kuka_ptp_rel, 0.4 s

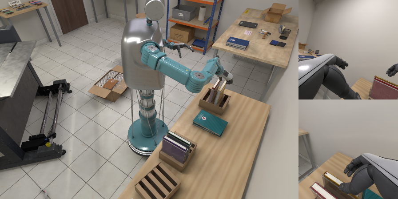R joints 80 41 -90 102 42 -63 111, 560 -139 273, 15 45 -88, 87 -48 -10, 29, tips 15 25 125, 24 68 125, 7 69 126. L joints -40 32 8 138 59 -12 28, 336 208 292, 47 -78 -41, -88 -35 -33, 96, tips 15 12 123, 21 -106 124, 4 -106 125. Torso joints 441. Base. Camera 50 -1170 1093, -2 72 -70, 100 1 -2

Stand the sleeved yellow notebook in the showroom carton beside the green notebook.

R: PTP_REL {A1 -1.58, A2 -2.49, A3 -0.55, A4 -2.43, A5 -2.57, A6 0.45, A7 3.49}
R: GRIP(28.6)
L: PTP_REL {A1 0.00, A2 0.17, A3 0.00, A4 -0.11, A5 0.13, A6 0.15, A7 0.01}
